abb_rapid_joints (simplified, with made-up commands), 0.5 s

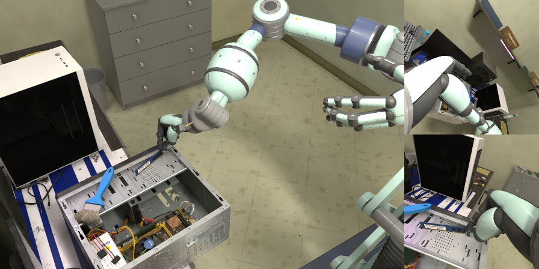R joints 102 63 -120 99 -135 80 -42, 590 -491 854, 36 -5 -93, 11 -99 9, 0, tips 14 41 124, 17 52 125, 7 44 66, -10 38 58. L joints 93 15 -53 133 -133 95 -18, 397 -108 1241, 23 -96 -18, -92 -27 27, 96, tips 15 12 123, 21 -106 124, 4 -106 125, -13 -107 122. Torso joints 324. Camera 849 216 1598, -35 -64 -68, -87 49 -1
T_ROB_R: MoveAbsJ [101.5,62.7,-119.8,99.0,-135.0,79.9,-42.3], v10, fine, tool0;
T_ROB_R: g_MoveTo 0.0;
T_ROB_R: Set_thumb [14.1,40.5,123.7];
T_ROB_R: Set_index [16.8,51.8,125.1];
T_ROB_R: Set_middle [6.5,43.7,65.5];
T_ROB_R: Set_ring [-10.1,37.6,58.5];
T_ROB_L: MoveAbsJ [92.8,14.9,-52.7,133.3,-133.2,94.6,-18.3], v10, fine, tool0;
T_ROB_L: g_MoveTo 96.0;
T_ROB_L: Set_thumb [15.0,12.0,123.1];
T_ROB_L: Set_index [21.1,-105.6,124.2];
T_ROB_L: Set_middle [3.9,-106.2,125.3];
T_ROB_L: Set_ring [-12.6,-106.9,121.5];
Set_torso [323.8];

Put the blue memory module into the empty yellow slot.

T_ROB_R: MoveAbsJ [99.2,44.4,-117.2,85.3,-122.4,88.7,-39.8], v200, fine, tool0;
T_ROB_R: Set_thumb [18.3,64.4,113.3];
T_ROB_R: Set_index [21.2,29.0,113.3];
T_ROB_R: Set_middle [6.5,43.7,65.8];
T_ROB_R: Set_ring [-10.1,37.5,58.5];
T_ROB_L: MoveAbsJ [92.9,14.8,-52.6,133.3,-133.0,94.7,-18.3], v10, fine, tool0;
